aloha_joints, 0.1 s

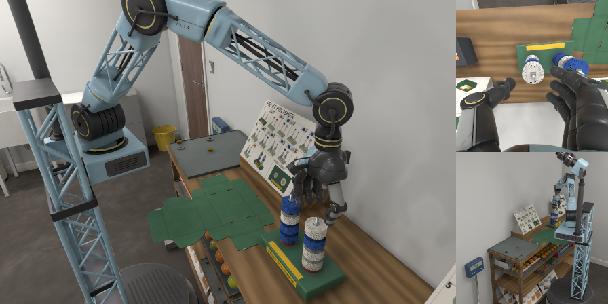R joints 70 42 14 81 -12 58 -126, 431 -677 261, -1 0 -100, 30 96 0, 69, tips 0 -45 176, 30 42 178, 0 47 178, -30 42 178. Torso joints 630. Base. Camera -86 -1053 740, 48 75 -45, 83 -56 -5
[1.225, 0.742, 0.247, 1.422, -0.201, 1.010, -2.202, 0.45, 0.000, -0.045, 0.176, 0.030, 0.042, 0.178, 0.000, 0.047, 0.178, -0.030, 0.042, 0.178, 0.630, 0.000, 0.000, 0.000]

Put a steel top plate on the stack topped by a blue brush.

[1.226, 0.732, 0.249, 1.413, -0.198, 1.031, -2.204, 0.44, 0.000, -0.046, 0.176, 0.030, 0.043, 0.178, 0.000, 0.045, 0.178, -0.030, 0.043, 0.178, 0.630, 0.000, 0.000, 0.000]
